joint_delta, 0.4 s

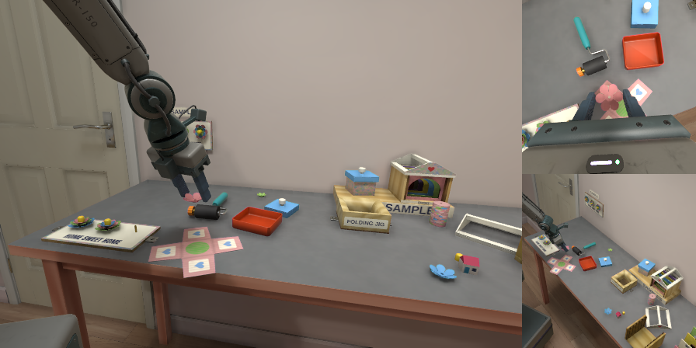R joints -2 14 -44 133 41 14 143, 406 -272 104, 33 -28 -90, -64 -77 0, 51. Torso joints 382. Base. Camera -142 -286 294, 94 -23 -26, -23 -97 2

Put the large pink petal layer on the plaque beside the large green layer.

R409466548559498448505499
